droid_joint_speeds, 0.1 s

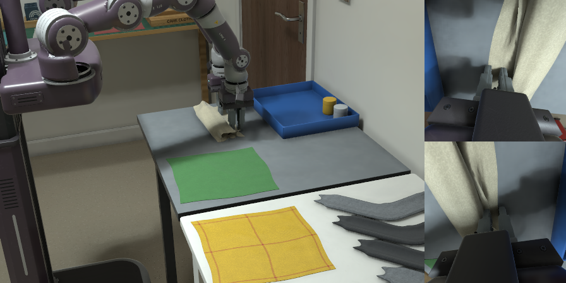R joints -15 78 -8 77 5 33 -79, 530 -52 14, -2 4 -100, 100 0 -2, 16. L joints -11 72 3 74 5 31 -83, 532 87 14, -2 -4 -100, -100 0 1, 16. Torso joints 773. Base. Camera 70 -1647 766, 21 88 -43, 97 -25 -5

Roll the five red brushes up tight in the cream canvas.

[0.00, 0.03, -0.02, -0.06, -0.02, 0.04, 0.02, 0.79, 0.00, -0.01, -0.01, -0.01, -0.02, 0.02, 0.02, 0.79, 0.000, 0.000, 0.000, 0.00]
